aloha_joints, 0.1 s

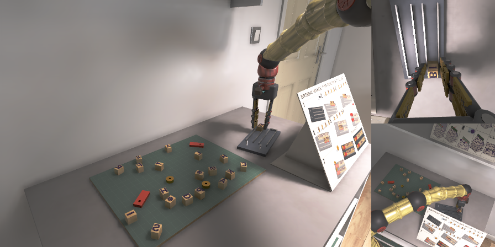R joints 43 62 13 44 0 60 42, 628 -550 48, 0 0 -100, 100 10 0, 34. Torso joints 244. Base. Camera 307 345 445, 59 -70 -40, -77 -64 -1
[0.743, 1.085, 0.223, 0.775, -0.004, 1.050, 0.733, 0.25, 0.244, 0.000, 0.000, 0.000]

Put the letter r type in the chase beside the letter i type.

[0.740, 1.062, 0.223, 0.788, -0.004, 1.060, 0.731, 0.25, 0.244, 0.000, 0.000, 0.000]
